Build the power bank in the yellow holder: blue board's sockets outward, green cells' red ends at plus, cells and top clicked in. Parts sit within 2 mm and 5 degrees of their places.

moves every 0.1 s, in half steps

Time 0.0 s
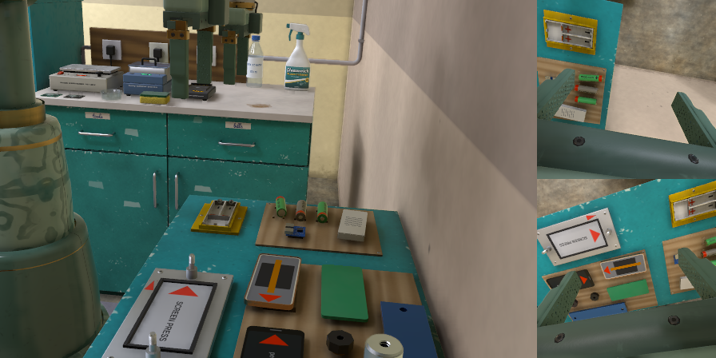C520 R476536439501600500513500599110e438447385 L484545518500600501513499599110e415489538

hold
Le506500520
L500498500e519500552
Le530498571
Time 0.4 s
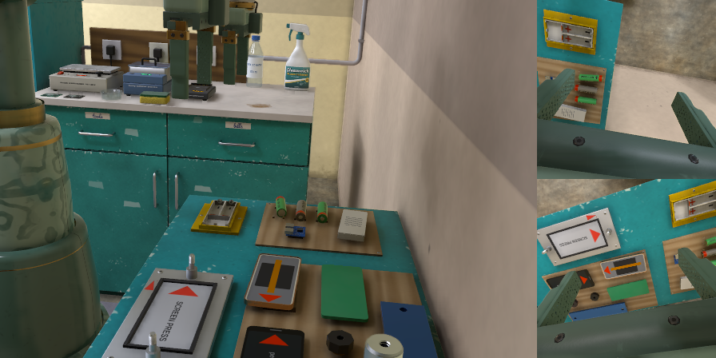C520 R476536438500600500513499599110e438447385 L484545518500600501513499599110e417489543

Le536492575
Le542484575
Le546476573
Le549470567
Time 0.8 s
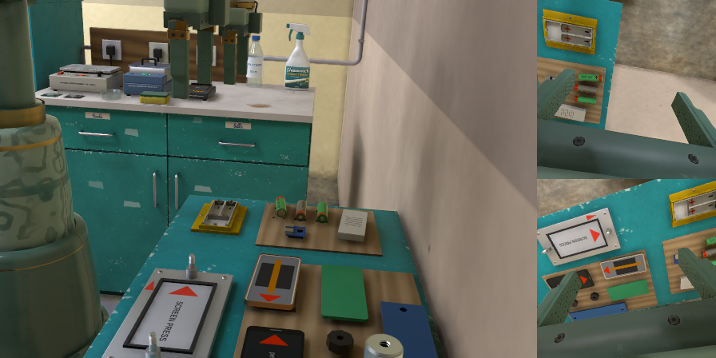C520 R476536439500600500513500599110e438448385 L485545518501600501514499599110e426486559

L498500502e553464561
Le555460555
Le557456547
Le559452541
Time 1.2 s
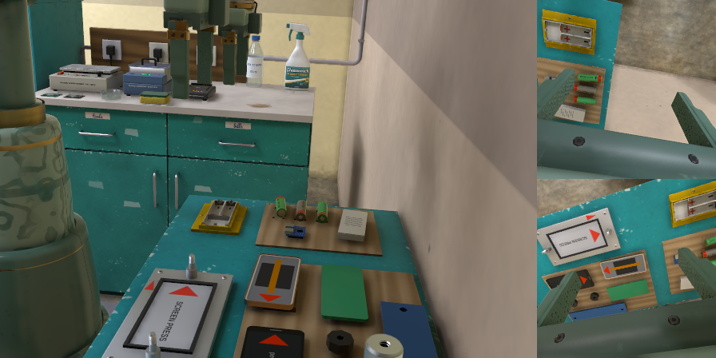C520 R476536439500600500513500599110e438448385 L484545518500600501514499599110e437478570

R498498500 Le559450531
Le556448523
L500498502e552448517
Le534464509
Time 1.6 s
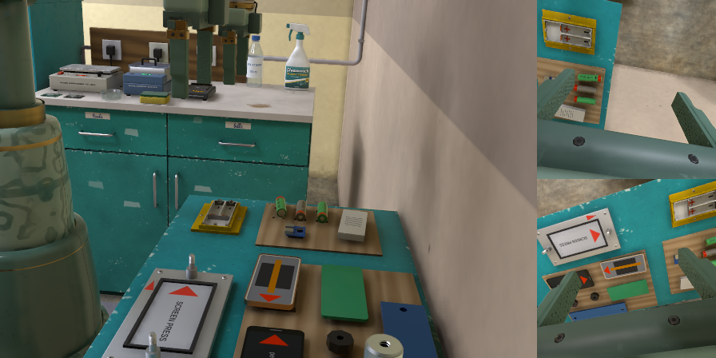C520 R476536439501600500513500599110e438447385 L484545518500600501514499599110e449467576

hold
hold
hold
hold
R500498500 L500498500502500500500
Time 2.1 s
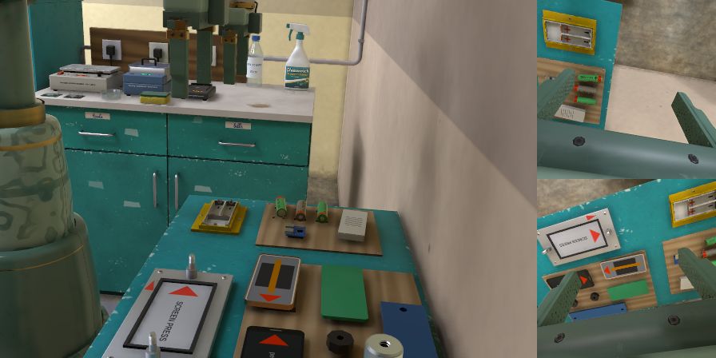C520 R475536439500600500513500599110e438447385 L484545518500600501514499599110e450465576

Re500502498 Le502504502
L500498500500500500500
Re502506496 Le502508506
Re502508494 Le504510508
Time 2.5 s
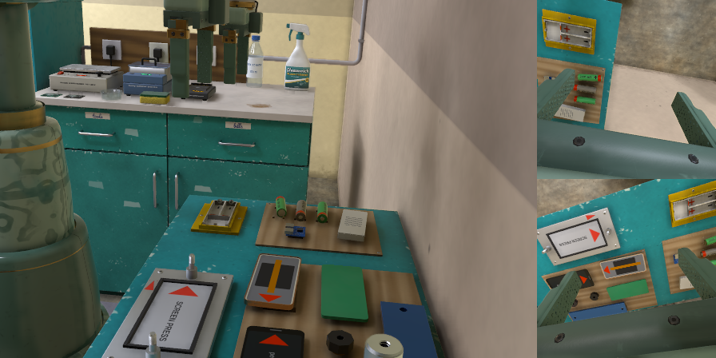C520 R476536439501600500513500599110e438448385 L484545518500600501514499599110e451466577

Re502510494 Le504512508
Re502508494 Le504512508
Re502510492 Le504514508
Re502512492 Le506516508
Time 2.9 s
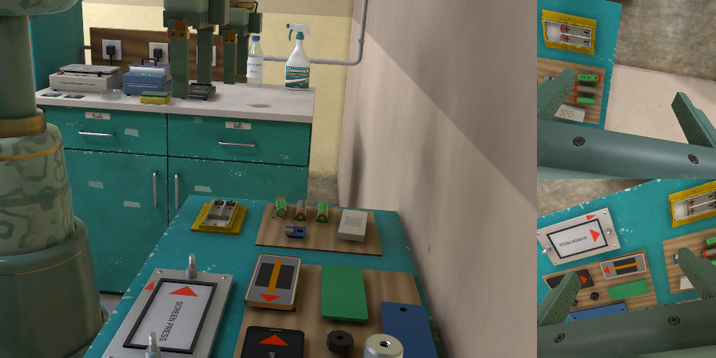C520 R475536439501600500513500599110e439450383 L484545518500600501514499599110e452469578

Re502512492 Le506516508
Re504512492 Le506518508
Re504514492 L498498500e508520510
R500498500e504516490 Le508520510
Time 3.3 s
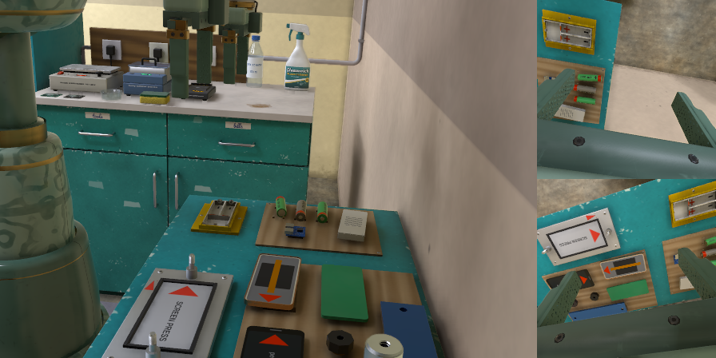C520 R475536439501600500513500599110e439453381 L484545518500600501514499599110e453473580

Re504516490 Le508522510
Re504518492 Le510522508
Re504518492 Le510522508
Re504518492 Le510522508
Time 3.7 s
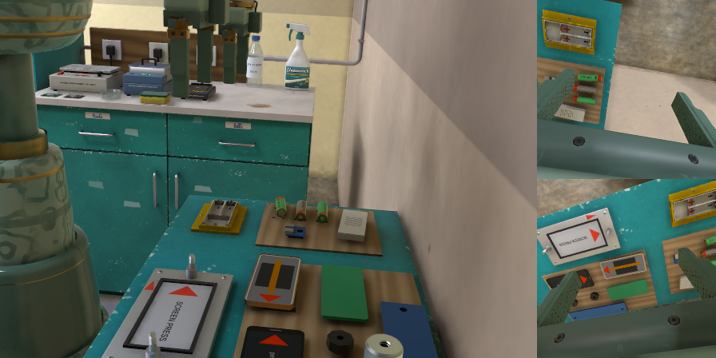C520 R476535439501600500513500599110e440457379 L484545518500600501514499599110e455478582

Re504518492 Le512522508
Re504520492 Le512522508
Re504520492 Le512522508
R500498502e504520492 Le512522506
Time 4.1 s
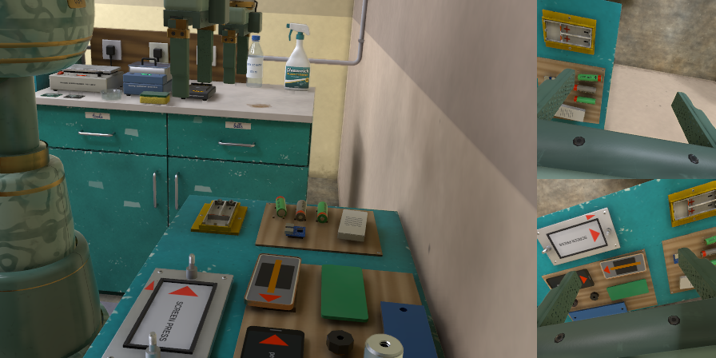C520 R476535439501600500513500599110e441461377 L484545518500600501514499599110e458483584

Re504520494 Le512520506
Re504518494 Le512520506
R500500500e504518494 Le514520506
Re504520494 Le514520506
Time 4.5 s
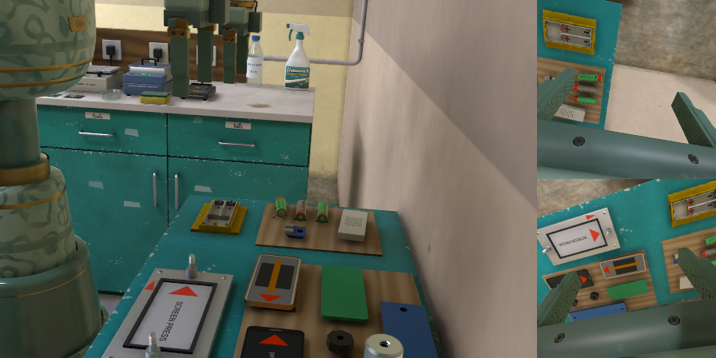C520 R476535439501600500513500599110e441465376 L484545518500600501514499599110e460487585

Re504520494 Le514518506
Re504520494 Le514518504
Re504520494 Le514518504
Re504520494 Le514518504
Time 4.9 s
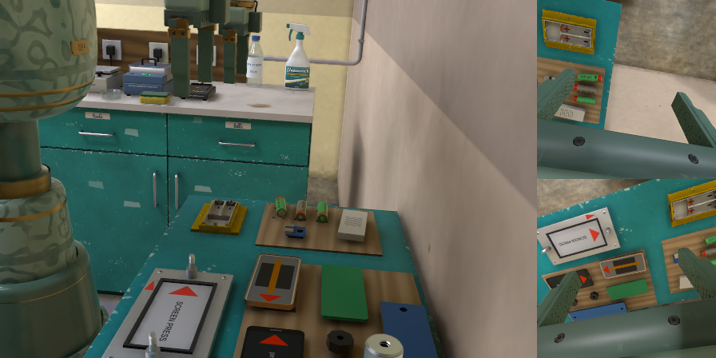C520 R475535439501600500513500599110e442469375 L485545518500600501513499599110e463491587

Re504520496 L498500500e514516504
Re504518496 Le514514504
Re504518496 Le514514502
Re504518496 Le514514502
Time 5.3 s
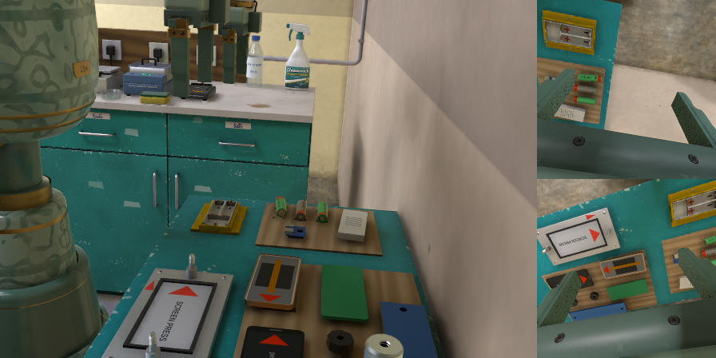C520 R475535439501600500513500599110e443473374 L484545518500600501513499599110e466494587

R500500500e506518496 Le514514502
Re506520496 Le514514502
Re506520496 Le514514502
R500500500e506520496 Le514512502
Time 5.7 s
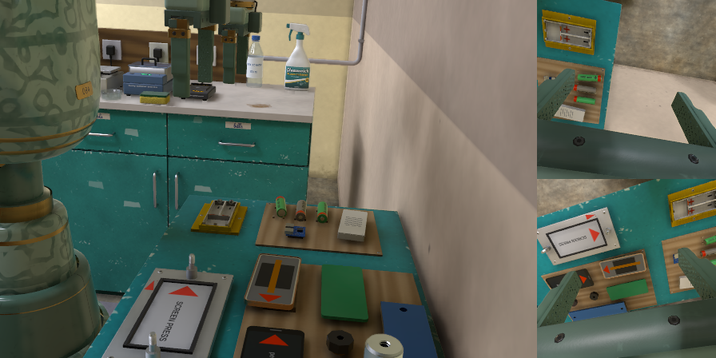C520 R475535439501600500513500599110e444478373 L485545518500600501513499599110e469497588

Re506520498 L498500500e514512502
Re506520498 Le514512502
Re506520498 Le514512500
Re506518498 Le512510500
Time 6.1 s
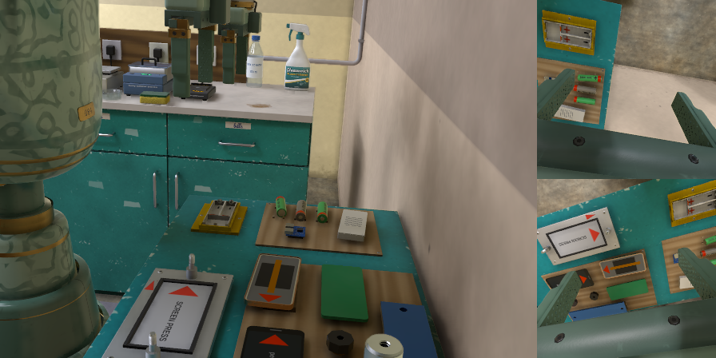C520 R475535439501600500513500599110e445482372 L484545518500600501513499599110e472500588

R500500500e504514498 Le510508500
Re504512498 Le508506500
Re504512500 Le508506500
Re504510500 Le506506500
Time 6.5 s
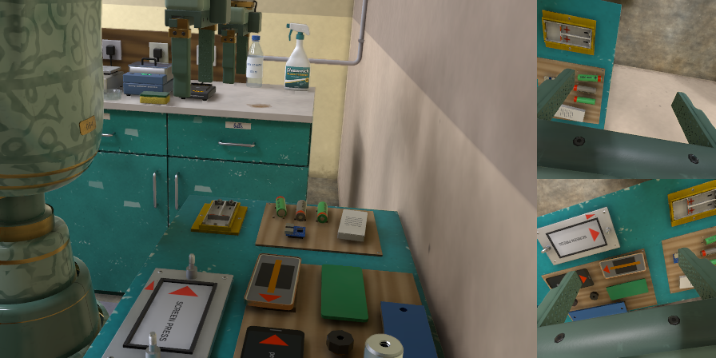C520 R476535438501600500513500599110e446485372 L484545518500600501513499599110e474501588

Re502508500 L500502502e506506500
Le504504500
R498502500 L498502500
hold
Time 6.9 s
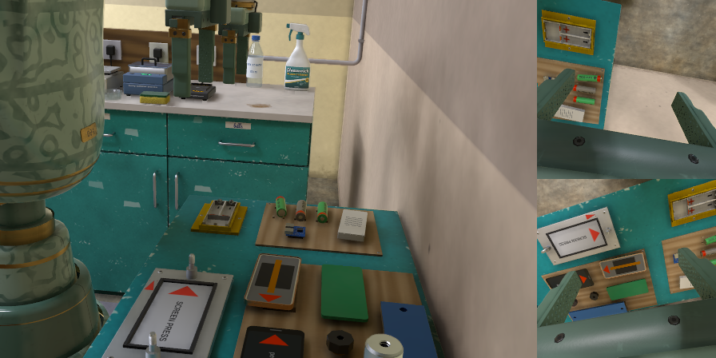C520 R476535439501600500513500599110e447486372 L485545518500600501513499599110e475502588

Re502506500 Le502504498
hold
hold
hold
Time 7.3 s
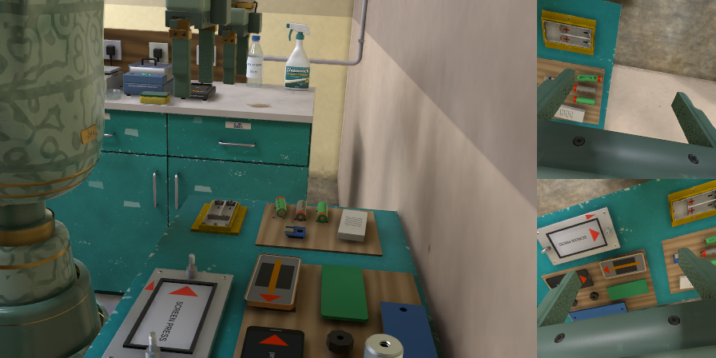C520 R476536438500600500513500599110e447486372 L485545518500600501513499599110e475502588

hold
B501499500
B504491500
L500500500 B509477500
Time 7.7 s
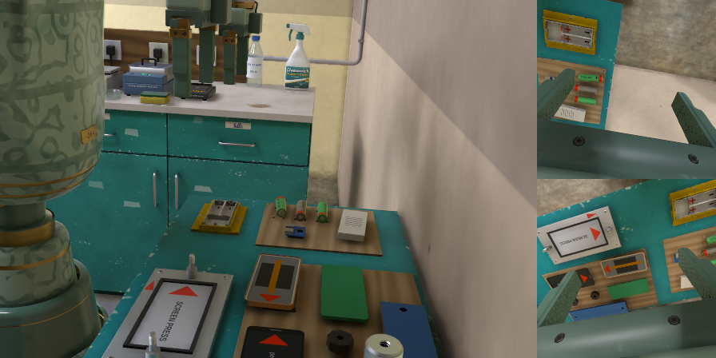C520 R476535438501600500513500599110e447486370 L485545517500600500513500599110e476502587

B515463500
B519454499
B521450499
B519454500
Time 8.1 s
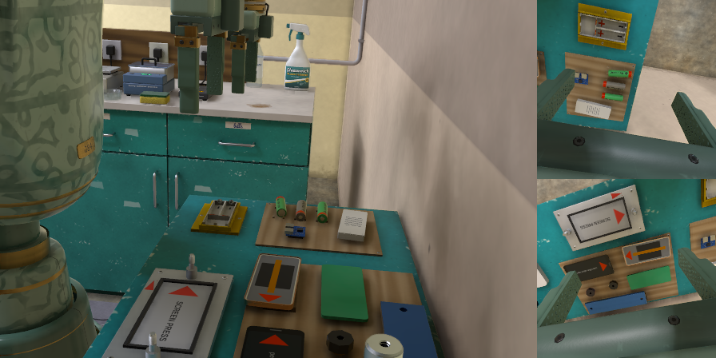C520 R481536417501600500513500599110e452486351 L490545497500600501514499599110e481502567

B515463500
R498498506 B510477500
hold
hold
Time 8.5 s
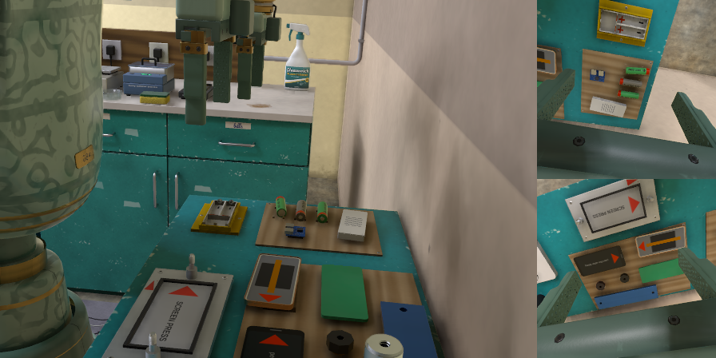C520 R484536406500600501513499599110e455486340 L493545485500600501514499599110e484502556

hold
hold
hold
hold
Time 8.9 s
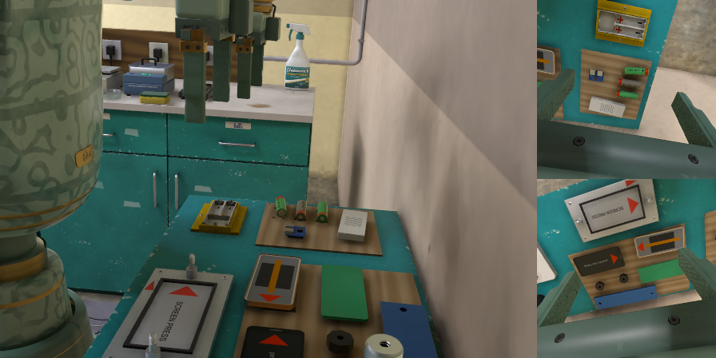C520 R484536407500600500513500599110e455486340 L493545486500600501514499599110e484502556

hold
L506510496500506500460
L516522488500516500460
L524534483500542500460
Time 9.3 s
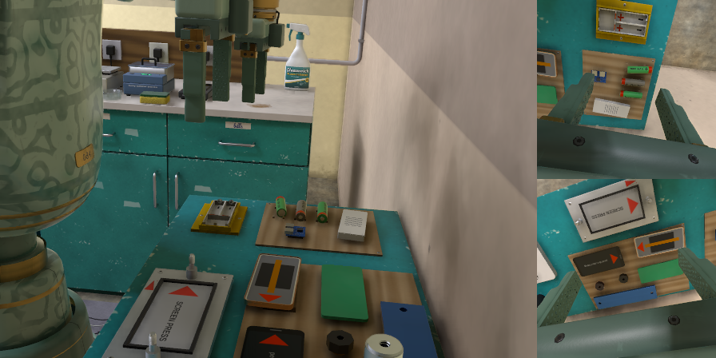C520 R484536407501600500513500599110e455486340 L495548485500600501523499597070e484505555

L528542481500570500460
L526542481498588500464e501564470
L524538481498596498500e497566470
L524536481498600498500e493566470
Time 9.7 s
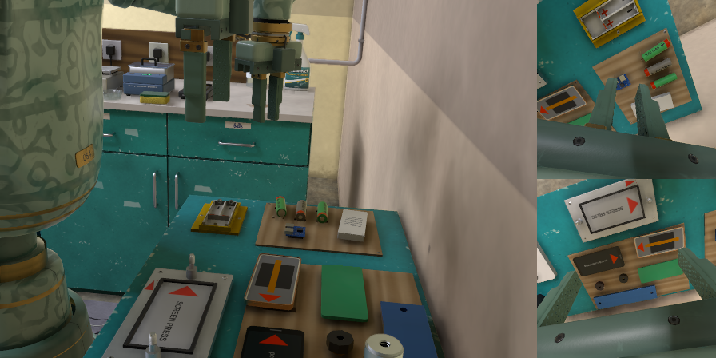C520 R484536407501600500513500599110e455486340 L501557481500600500577500563023e485517549

L524534483500600498500e491564468
L524536483500600498500e489562466
L524536483500600500500e491548470
L524534483500600500500e493532474
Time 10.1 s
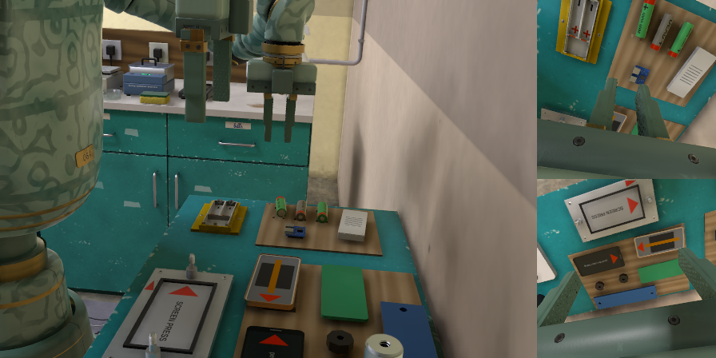C520 R484536407501600500513500599110e455487340 L506565477499600500600501494023e483530543

L524534481498600498500e491532472
L524534481498600498500e491534472
L524536483500600498500e491534470
L524536483500600498500e491530470
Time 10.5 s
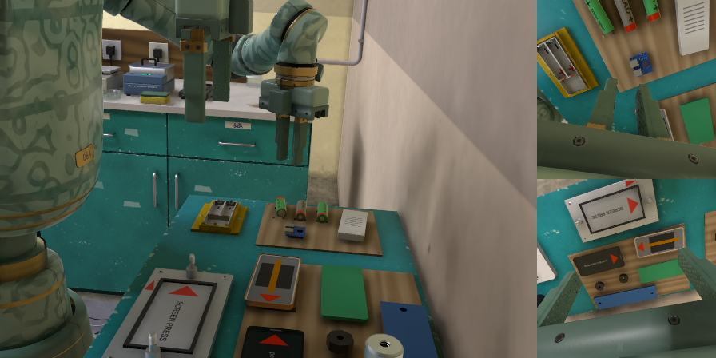C520 R484536407501600500513500599110e455487340 L512573474499600500569500428023e481536536

L522536484498600498500e489530470
L522540484498600498500e483538464
L522546486500594498500e475546459
L518556488500572498500
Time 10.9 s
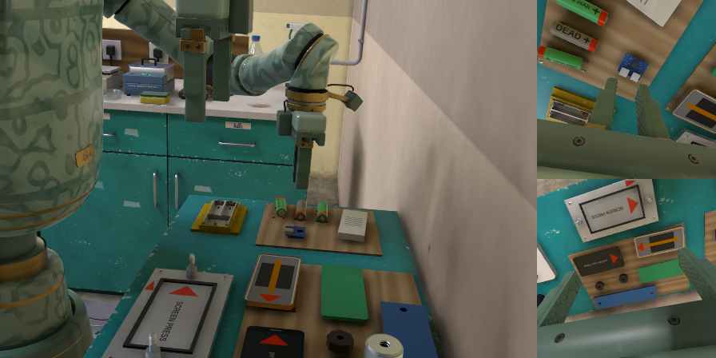C520 R484536407501600500513500599110e455486340 L516582470499600500506500400023e478544529

L514564488500546498500
L510556492500524498500
L506540498
L502522500
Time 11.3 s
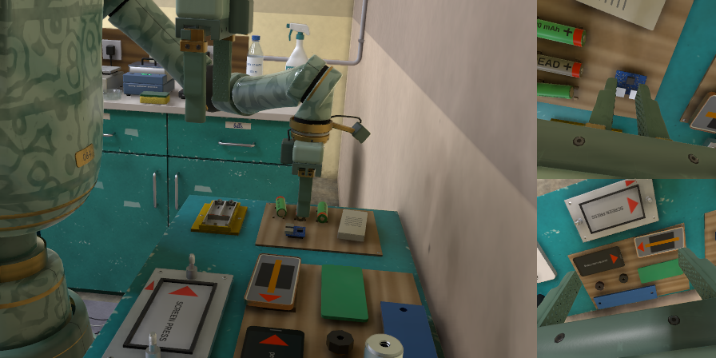C520 R484536407501600500513500599110e455486340 L518593469499600501491500400023e473551523

hold
hold
hold
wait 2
L498510498
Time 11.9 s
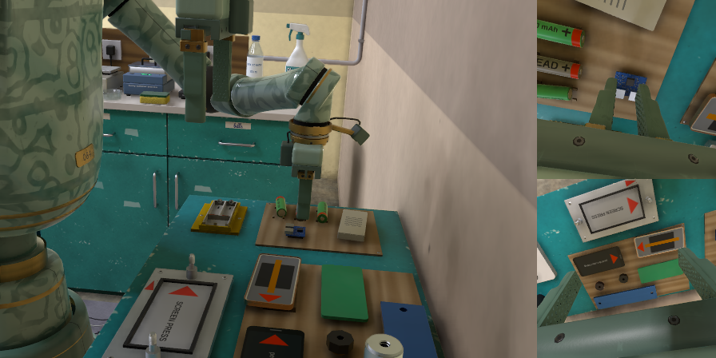C520 R484536407501600500513500599110e455486340 L518594469500600500491500400023e472551523

L496520496498498500500
L496524494
L496524494
L494520496
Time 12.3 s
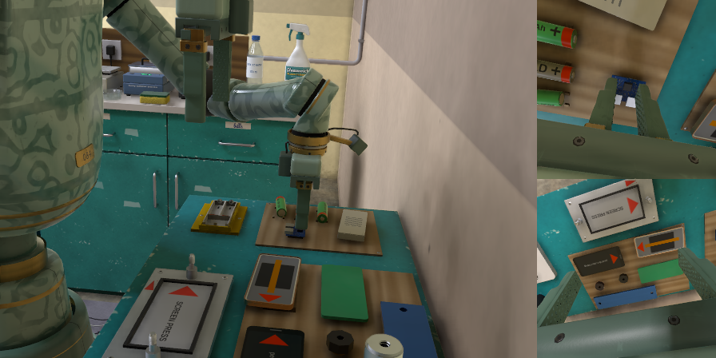C520 R484536407501600500513500599110e455486340 L518598468500600499492499400023e471553522

L494512498
L496508500
L498506502
hold
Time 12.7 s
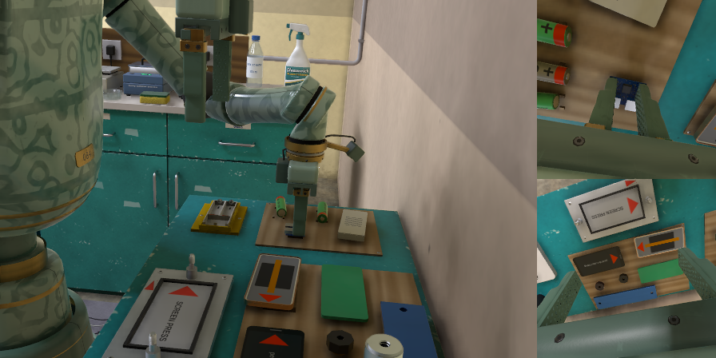C520 R484536407501600500513500599110e455486340 L517601468500600499492499400023e470554522

L500502500
L500502500500500500485
hold
hold
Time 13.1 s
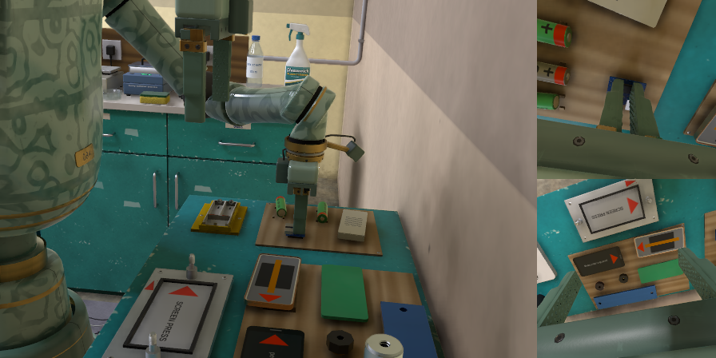C520 R484536407501600500513500599110e455486340 L517601468500600500492500400009e470554522

hold
hold
L498502500500500500497
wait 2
L500488502
L496470502498496500500
L480452504498478500500e500498514
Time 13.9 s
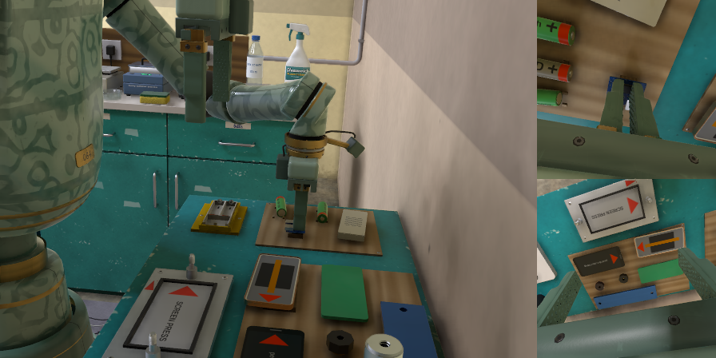C520 R484536407500600500513500599110e455486340 L516598468500600499493499400009e470553523

L460448509498456504500
L444462513496430506500
L434480515494412506500
L428494516492404506500e471510555
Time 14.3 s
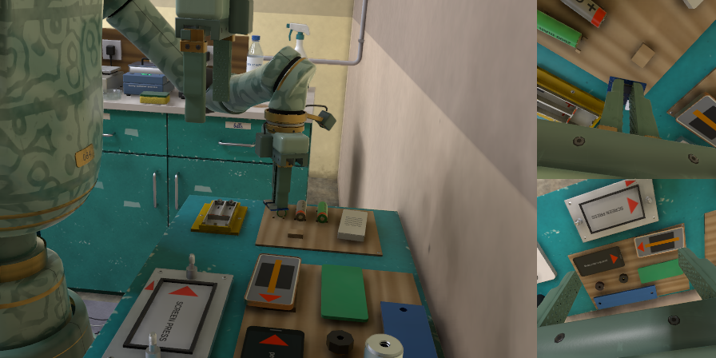C520 R484536407500600500513500599110e455486340 L506590470499600495539496408009e469553531

L426498516492402504500e463514553
L428502518492402504500e459514551
L428506516490404502500e453516547
L432514516492414500500e449520539
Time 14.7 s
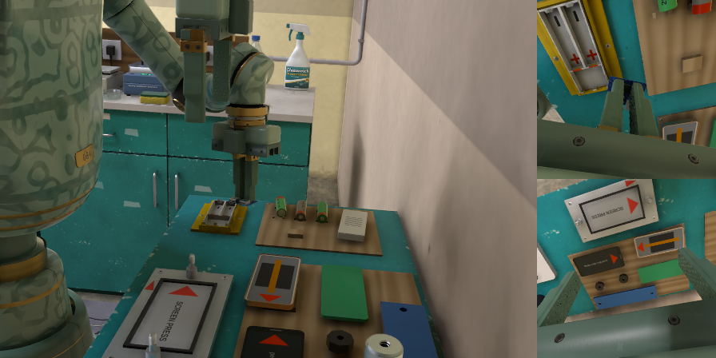C520 R484536407500600500513500599110e455487340 L491590474504599489590492457009e460557542

L440520513494430500500e447520529
L458526509496456500500
L476528505498480500500
L490518502500494502500
